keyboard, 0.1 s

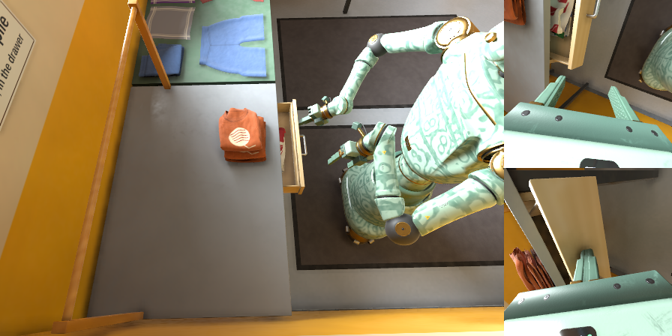R 220 1159 761, -78 62 -1, 62 78 0, 0. L 327 984 465, -38 92 -2, 92 38 2, 80. Base. Camera 1896, -1 91 41, 100 1 0

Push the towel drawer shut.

R> a9
